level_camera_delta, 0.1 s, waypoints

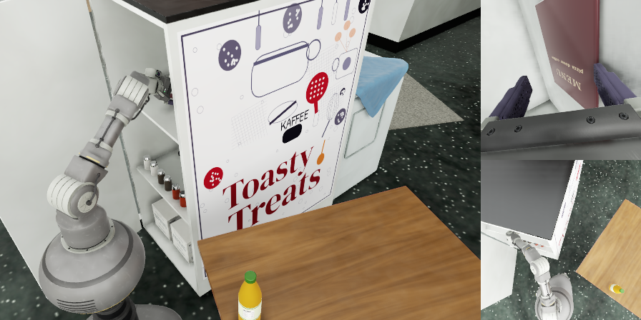R -267 850 1539, 67 50 55, -39 87 -32, 94. Camera 1125, 0 63 78, 100 0 0

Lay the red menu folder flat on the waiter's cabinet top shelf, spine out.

R440470450500500500500
